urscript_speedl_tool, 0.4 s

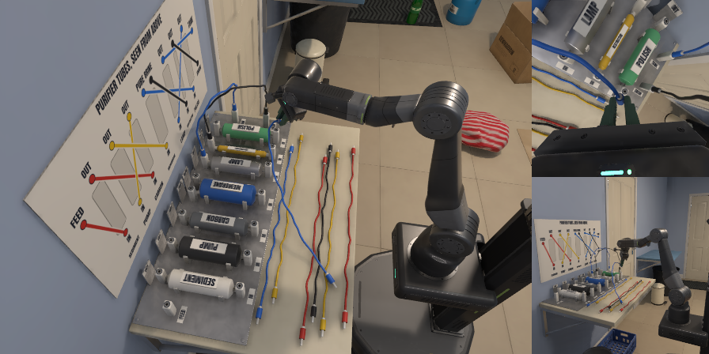R 49 847 892, -26 94 22, -43 -32 84, 13. Base. Camera 999, 0 79 61, 100 0 0

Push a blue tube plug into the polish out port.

speedl(in_tool([0.135, 0.102, 0.049, 0.01, 0.40, 0.55]), a=5)
rq_move(254)
set_base([0.000, 0.000, 0.000])
